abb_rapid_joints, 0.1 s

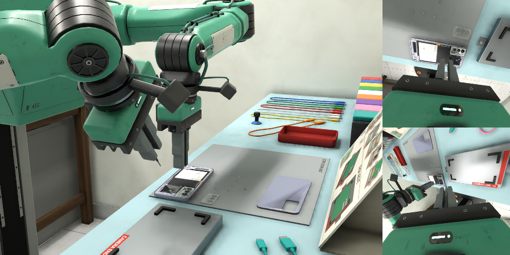R joints 71 69 -64 107 -62 76 -145, 533 -287 155, 0 65 -76, -1 -76 -65, 8. L joints 93 9 -98 101 92 -82 93, 483 -73 58, 0 1 -100, 4 -100 -1, 8. Torso joints 541. Base. Camera 807 -787 337, -38 89 -26, 92 39 0
T_ROB_R: MoveAbsJ [70.7,69.3,-63.6,107.4,-61.7,75.6,-144.5], vmax, fine, tool0;
T_ROB_R: g_MoveTo 8.4;
T_ROB_L: MoveAbsJ [93.4,9.2,-98.1,100.7,91.9,-82.2,93.3], vmax, fine, tool0;
T_ROB_L: g_MoveTo 8.5;
Set_torso [541.1];
Set_base [0.0,0.0,0.0];

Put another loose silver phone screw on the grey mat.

T_ROB_R: MoveAbsJ [70.6,69.3,-63.6,107.3,-61.8,75.5,-144.7], vmax, fine, tool0;
T_ROB_R: g_MoveTo 0.0;
T_ROB_L: MoveAbsJ [92.1,7.5,-99.8,99.2,90.5,-80.4,93.6], vmax, fine, tool0;
T_ROB_L: g_MoveTo 9.2;
Set_torso [542.6];
